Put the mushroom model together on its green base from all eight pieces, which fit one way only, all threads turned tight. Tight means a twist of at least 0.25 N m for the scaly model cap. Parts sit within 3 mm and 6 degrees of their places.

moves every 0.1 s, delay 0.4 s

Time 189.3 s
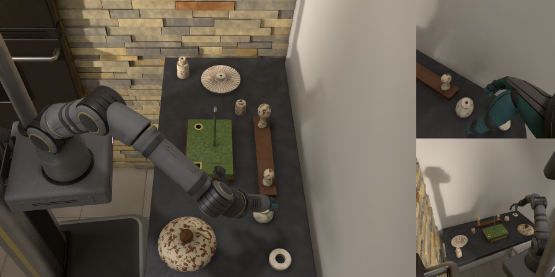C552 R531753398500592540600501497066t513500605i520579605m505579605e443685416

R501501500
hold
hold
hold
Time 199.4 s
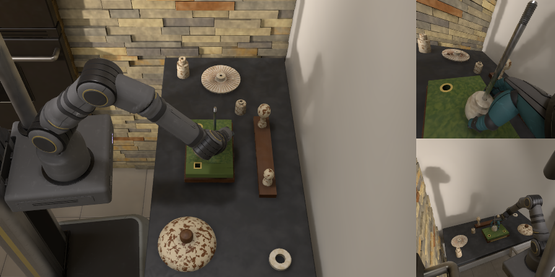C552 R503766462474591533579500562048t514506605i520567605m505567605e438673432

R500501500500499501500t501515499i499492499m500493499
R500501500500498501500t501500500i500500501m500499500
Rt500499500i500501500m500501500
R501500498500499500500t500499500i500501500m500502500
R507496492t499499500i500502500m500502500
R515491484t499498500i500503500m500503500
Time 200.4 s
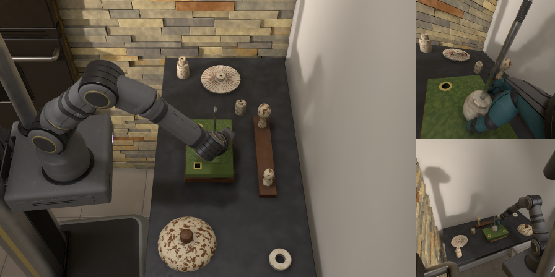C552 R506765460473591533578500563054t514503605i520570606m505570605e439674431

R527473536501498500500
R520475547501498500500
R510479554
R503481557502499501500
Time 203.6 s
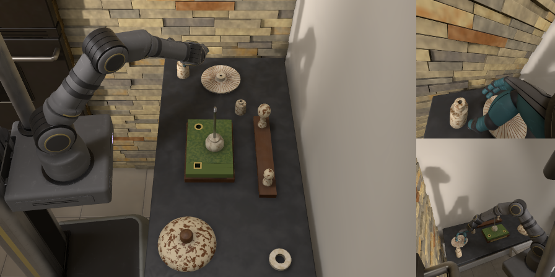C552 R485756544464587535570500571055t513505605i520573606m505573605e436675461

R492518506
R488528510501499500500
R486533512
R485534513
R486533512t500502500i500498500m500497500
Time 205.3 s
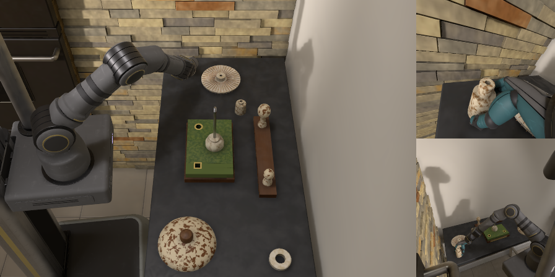C552 R476776551464586535569500572039t513511605i520563606m505563606e446687462

R502488496t501520496i499490498m500490497
R506476492i499489498
R512463482499501499500t502521495
R518456473t502522495m499489497
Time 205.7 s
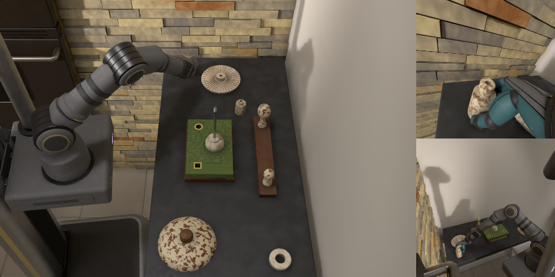C552 R476776551464586535569500572036t513514604i520562605m505562605e446687463

R522453464500502500500t503524494i498488497m499488496
R524454459500502501500t503527493i498486497m499487496
R524455456500503501500
R523456455m500487496
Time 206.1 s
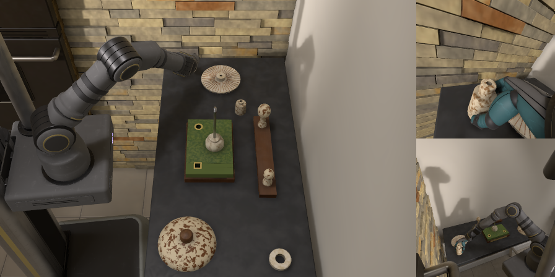C552 R479767548465587535570500572036t513513604i520562605m506562605e440679461

R522457454500502500500
R521459452500502500500
R520460450500503500500
R519462449500503500500
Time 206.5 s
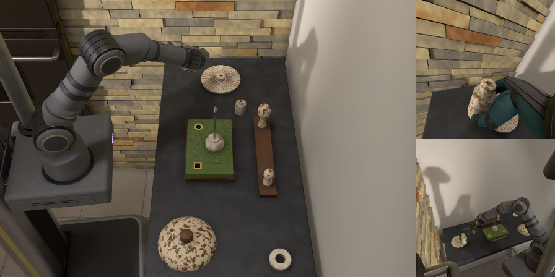C552 R488749531466587536572500569035t513514605i520562605m504562605e433670454

R518463447
R517465446500502501500
R515467444500503501500
R513469443
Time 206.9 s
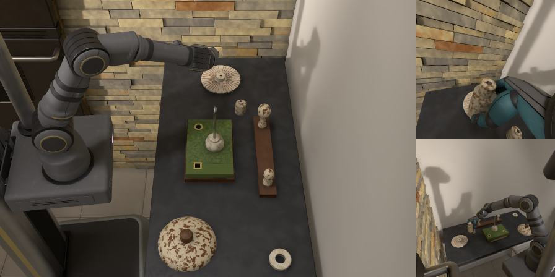C552 R495736516467587537574499567035t513514605i520562605m505562605e427665448

R510471441500503500500
R509475440
R507482439500502500500
R505489441
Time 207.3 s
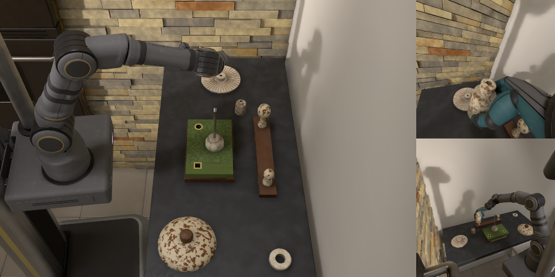C552 R500724496468587538577500564035t513514605i520562605m505562605e423663443

R502503450499501501500
R500514464
R500522480
R500522491500500500500
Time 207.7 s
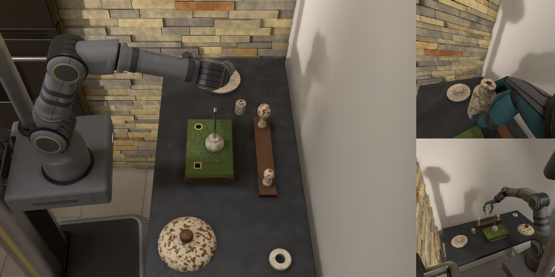C552 R503715475470587539578499562035t513514605i520562605m505562605e422663438

R500516497
hold
Rt501528493
hold
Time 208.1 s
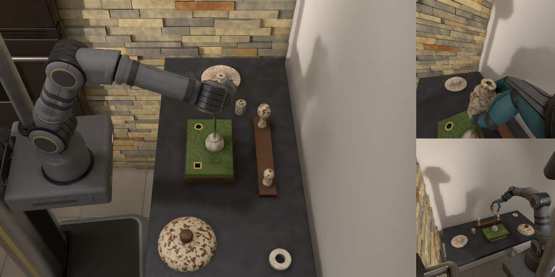C552 R503721462469587539579500562035t513514605i520562605m505562605e424663436

hold
hold
hold
hold
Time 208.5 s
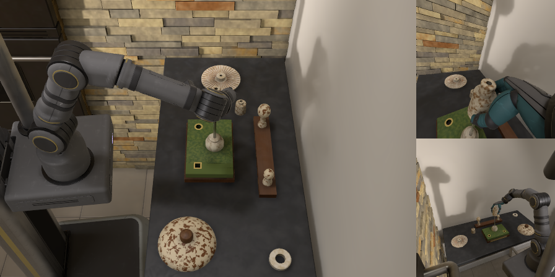C552 R503723462469587539579500562035t512514605i520562605m505562605e424664436

R500500500
hold
hold
Rt503527492m500486495
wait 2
R501501500
R500502500499500499500
R500504500
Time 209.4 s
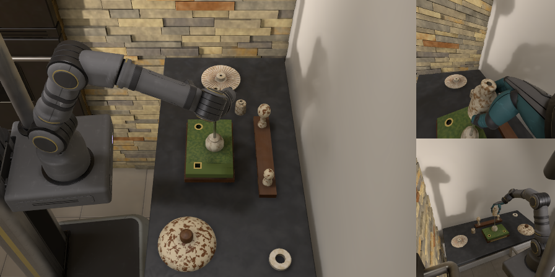C552 R503723462469587539579500562035t512514604i520562605m505562605e424664436

R500505500
R501505500
R501505499
R500506500
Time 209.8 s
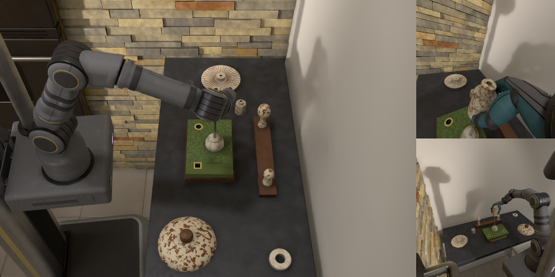C552 R503724462470587538579500562035t512514604i520562605m505562605e424664436

R500506500
R500506500
R500506500
R500506500
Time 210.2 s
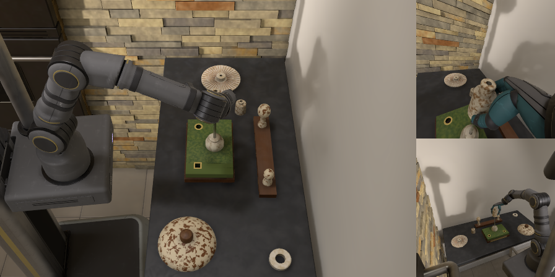C552 R503726462470587538579500562035t512514604i520562605m505562605e424664436

R501505500
hold
hold
R501500500
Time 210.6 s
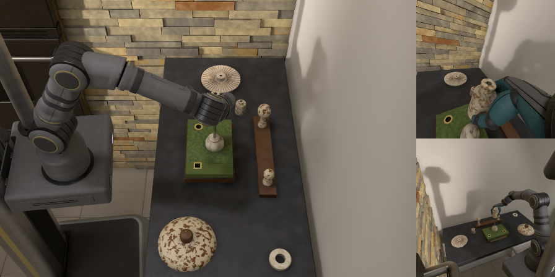C552 R503729462470587538579500562035t512514604i520562605m505562605e425664436

hold
hold
R500500500
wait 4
R500500499
R500502499499500500500
R500503499
R501503499
hold
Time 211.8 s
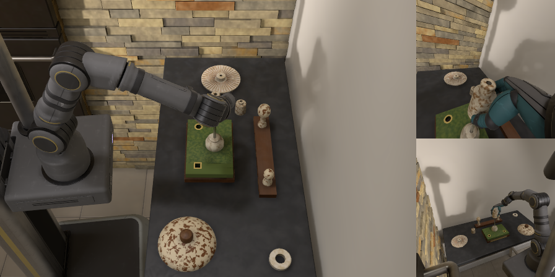C552 R503729462470587538579500562035t513513604i520562605m505561605e425664436

hold
R500500500
hold
R500501500
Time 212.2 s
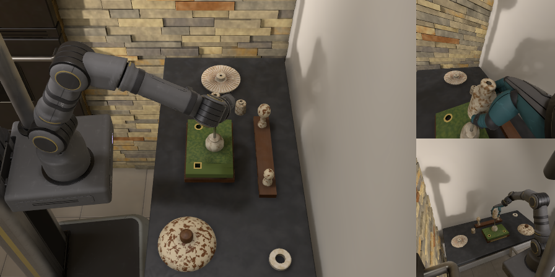C552 R503730462470588538579500562035t513514604i520562605m505561605e425664436

R500509500
R500521500
R500534499
R500543499
R500546499
R500543500
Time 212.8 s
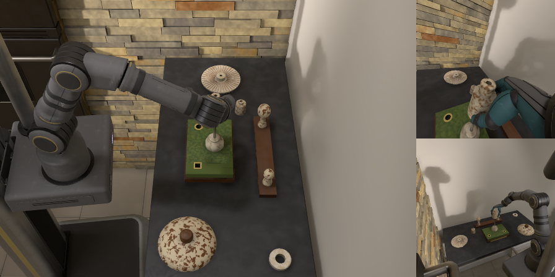C552 R503732462470588537579500562035t513514604i520562605m505561605e426665435

R500535500
R500526500
R500517499
R500511499
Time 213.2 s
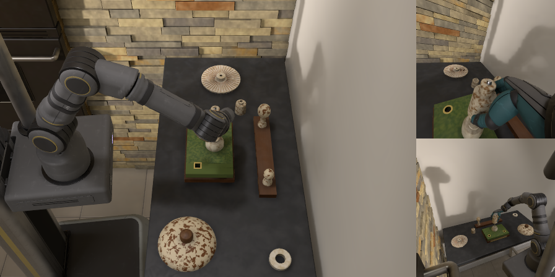C552 R503747462470588538579500562035t512514604i520562605m505561605e432668434

R500506500
hold
Rt503528493m500486495
hold
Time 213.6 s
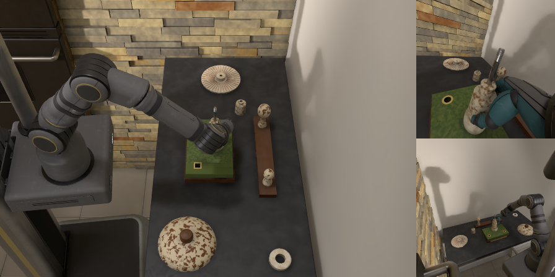C552 R503757462470588538579500562035t512514604i520562605m505561605e435671433

hold
R500500500500501500500t501514498i499493499m500493498
R500500500500502500500t499500500i499500500m499500500
Rt500499500i500501500m500501500
R501500498t500499500i500502500m500502500
R506498490500501501500t500499500i500502500m500502500
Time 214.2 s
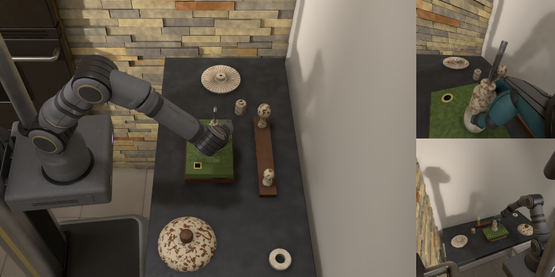C552 R503758462470588538579500561036t513513604i520562605m505561605e436671433

R513496479
R519497465500505500500t500494500i500507500m500507500
R522500455499510499500t500490500i500512500m500512501
R520503452498516498500t500489500i500514500m500514500
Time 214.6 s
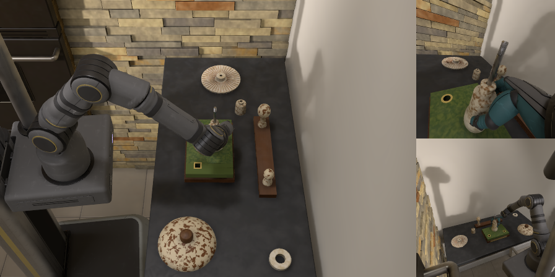C552 R503758462471588538580500560040t512511605i520564605m505563605e435671433

R518504455497519498500
R516504458496521498500i500504500
R515504459496521498500m501502500
R515503460496522499500
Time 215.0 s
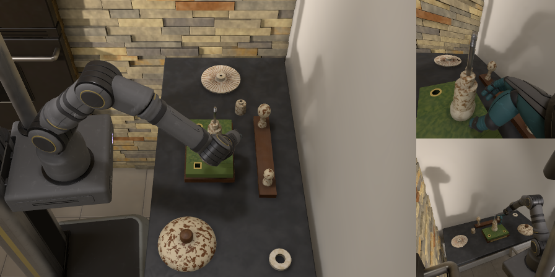C552 R510757449474588540584501553056t512504605i520573606m505573606e438674429

R515503460496522499500
R515502460496521499500
R515502460496521499500
R515502460496521499500
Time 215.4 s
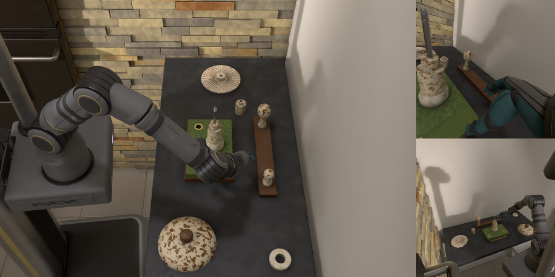C552 R516759434487590541595501530069t512498605i520580606m505580605e437674426

R515502460496521500500
R515502460496521500500
R515502461496521500500
R515501461496521500500
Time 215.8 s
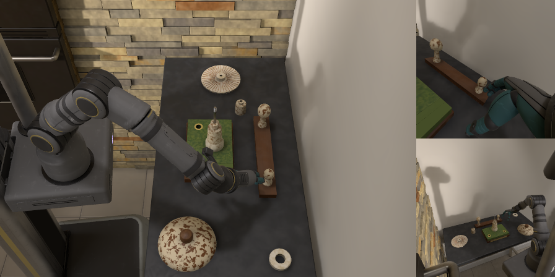C552 R522760419498592539600501503069t512498605i520580606m506580605e438675424

R515501461496521501500
R515500461496521501500
R516500461496522501500
R516500460496522501500
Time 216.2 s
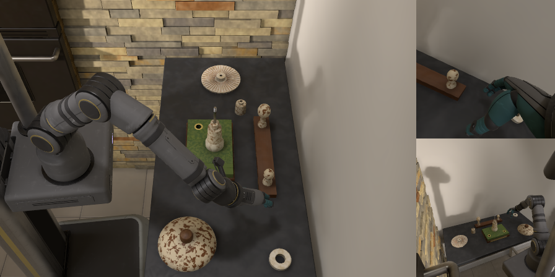C552 R528761404508594534597501477069t512498605i520580606m506580605e440677424

R517501460497521502500
R516502461497517502500
R516503464498513501500
R514505471498508500500
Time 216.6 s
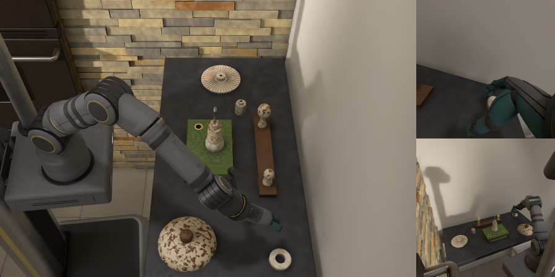C552 R534761390514595527588501452069t512498605i520580606m506580605e445682426

R511507479499505500500
R506506488
hold
hold
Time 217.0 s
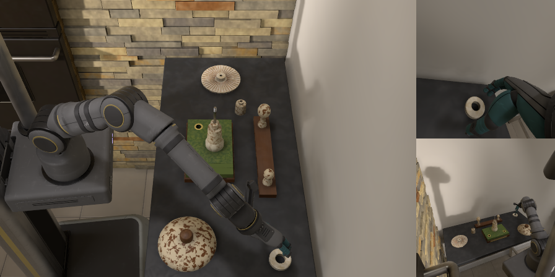C552 R539762375517596521576501435069t512498605i520580606m506580605e452692425

hold
R502509502
R503518504499499500500
R505528506
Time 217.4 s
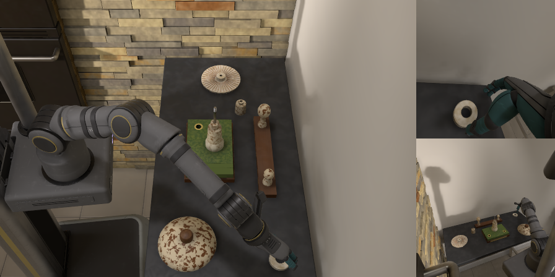C552 R542764371517596520574501433069t512498605i520580606m506580605e453695423

R506530507t500502500i500499500m500497500
R505528506t500504500i500497500m500495500
R504522504t500504500i500497500
R502512502t500504500i500497500m500495500
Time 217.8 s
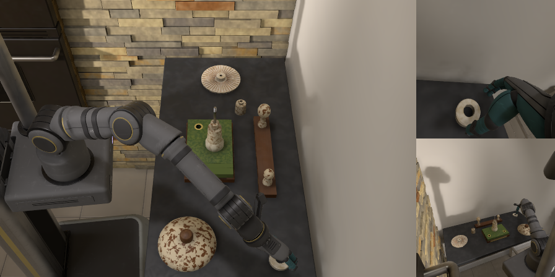C552 R543769372517597519574500433069t512498605i520580606m506580605e454698423

Rt500504500i500497500m500495500
Rt500504500i500497500m500495500
Rt500504500i500497500m500495500
Rt500499500i500497500m499500500
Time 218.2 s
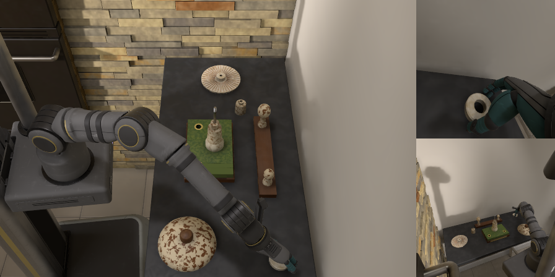C552 R544778374517597519574500433060t512503605i520577606m506575605e456703423

Ri500496500m500501500
hold
Ri500496500
Ri500496500
Ri500501500
Rt501511500i500497499m500495499
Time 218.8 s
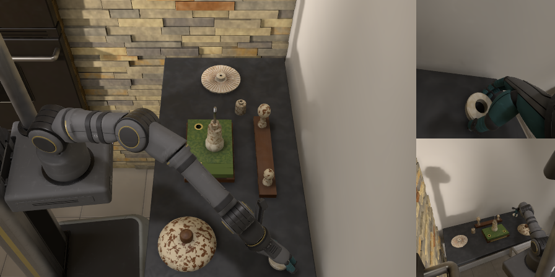C552 R544778374517597519574500433055t512504605i520571606m505572605e456703423

R499498501t501522498i499492499m500490498e502500504
R498489504t502528496i499486498m499487497
R495478509
R490467521t502528495i499483498m500485497
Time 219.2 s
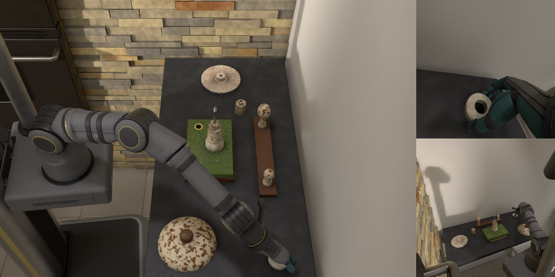C552 R544778374517597519574500433054t513504605i520570605m506571605e456703423

R484462532500498500500
R480459541500496500500
R478459545500495501500
R478460547500494501500
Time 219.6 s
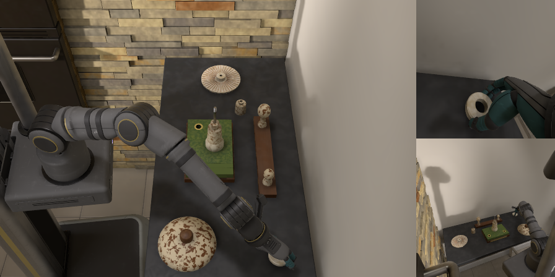C552 R543771377518597519574500433050t513507605i520569605m505570605e455697427

R478461548501493501500
R478461547501493501500
R477461547501493501500
R477461548500493501500
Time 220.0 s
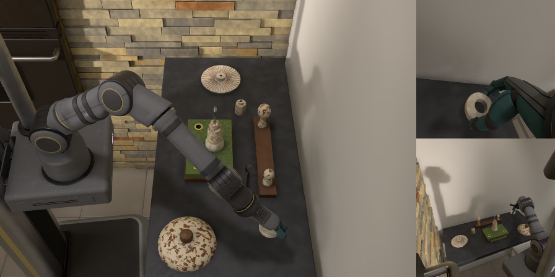C552 R535757393517597519578499437050t513506605i520569605m506569605e445680437

R477462548500493501500
R478462548500493501500
R478462548500493501500
R477463548500492501500
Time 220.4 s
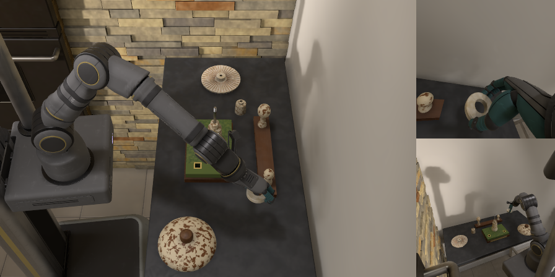C552 R527742410515597521583499444050t513506605i520569605m506569605e432668445

R477463549501493501500
R476465550501493501500
R476467550500493501500
R475471551500493501500
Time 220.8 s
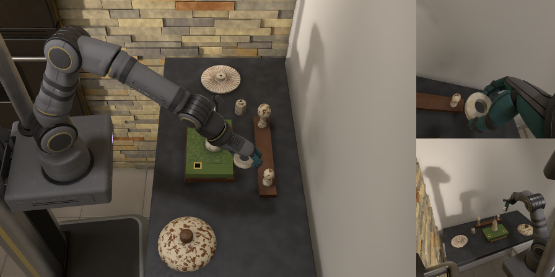C552 R519729428513597522588499452050t513506605i520569605m506569605e416661448

R476476551500493500500
R478490546500494500500
R482506538500495500500
R489527524500496501500
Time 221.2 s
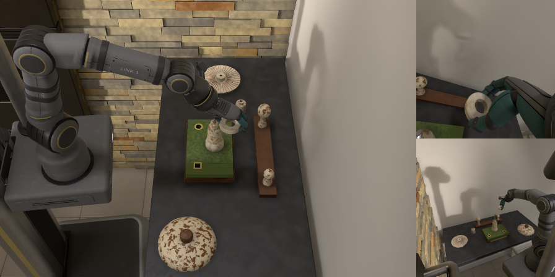C552 R510717446510597524592500460050t513506605i520569605m506569605e403658438

R495541512501496500500
R499547504
R500545500500498500500
R500537499
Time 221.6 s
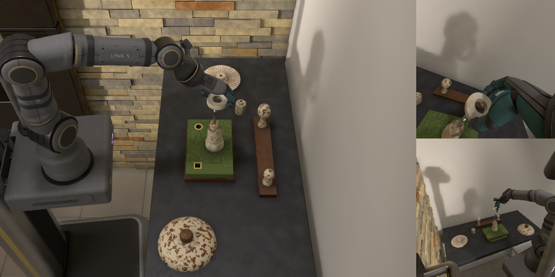C552 R503718461509597524594500466050t513506605i520569605m506569605e400658434

R500528499
R500516499
R501507499
hold
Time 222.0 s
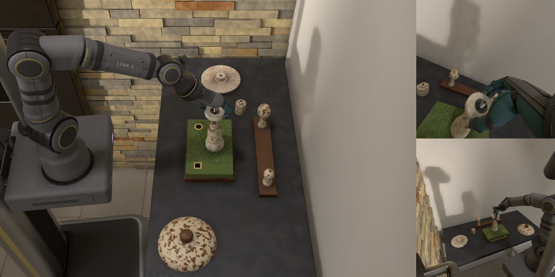C552 R503734462508597524595500469050t513506605i520569605m506569605e403658440

hold
hold
R500500500
R500501500499500499500
